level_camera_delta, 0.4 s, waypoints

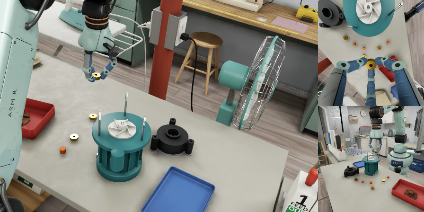R -120 479 797, 0 100 1, -99 0 -16, 21, tips 0 -18 146, 16 9 146, -16 10 146. Base. Camera 733, 8 58 81, 99 -13 0

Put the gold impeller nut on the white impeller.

R581508412500446499485t500509497i491493495m510494495 B500500500
